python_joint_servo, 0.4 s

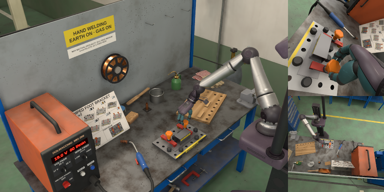R joints 25 50 48 100 1 29 -73, 508 188 109, -1 0 -100, 19 98 0, 34, tips 15 23 124, 25 71 126, 7 72 125, -10 41 58, -22 41 53. Torso joints 746. Base. Camera -437 1335 1332, 63 -54 -57, -67 -74 -5
arm.servo_j([0.441, 0.878, 0.835, 1.753, 0.013, 0.498, -1.281])
arm.gripper.move(0.034)
arm.move_thumb(0.015, 0.023, 0.124)
arm.move_index(0.025, 0.071, 0.126)
arm.move_middle(0.007, 0.072, 0.125)
arm.move_ring(-0.010, 0.041, 0.058)
arm.move_little(-0.022, 0.041, 0.053)
torso.move(0.746)
base.move(0.000, 0.000, 0.000)

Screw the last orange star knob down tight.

arm.servo_j([0.050, 0.601, 0.414, 1.997, 0.331, -0.031, -0.696])
arm.gripper.move(0.019)
arm.move_thumb(0.019, 0.058, 0.111)
arm.move_index(0.022, 0.053, 0.121)
arm.move_middle(0.006, 0.055, 0.119)
arm.move_ring(-0.010, 0.041, 0.057)
arm.move_little(-0.022, 0.042, 0.051)
